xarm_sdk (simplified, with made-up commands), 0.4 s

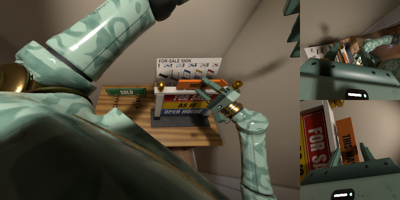R 459 40 383, 27 96 2, -1 -1 100, 59. L 531 -94 577, 9 -44 -89, -99 -15 -3, 64. Base. Head 38 58. Camera 102 42 717, 42 33 -85, 62 -79 0
right.set_servo_cartesian([458.6, 39.7, 383.5, 89.1, 0.5, 164.4])
right.set_gripper_position(454)
left.set_servo_cartesian([530.9, -94.3, 577.5, -178.1, -27.0, -82.2])
left.set_gripper_position(493)
base.move(0.0, 0.0, 0.0)
head.move(38.0, 58.0)

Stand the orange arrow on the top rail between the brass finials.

right.set_servo_cartesian([456.4, 32.0, 384.3, 89.1, 0.5, 164.4])
right.set_gripper_position(493)
left.set_servo_cartesian([531.0, -94.4, 577.3, -178.1, -26.9, -82.2])
base.move(0.1, 0.0, 0.0)
